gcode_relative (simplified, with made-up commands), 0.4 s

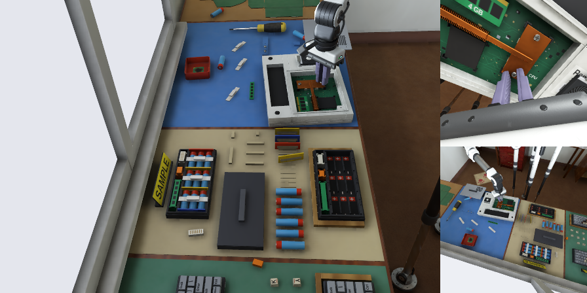R 545 227 804, 0 1 -100, 100 -4 0, 13. Base. Camera -135 1232 1679, 56 -46 -69, -69 -72 -8

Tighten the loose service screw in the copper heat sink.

G91 G1 X0.0 Y0.0 Z0.0 A0.0 B0.0 C0.0 S0.0
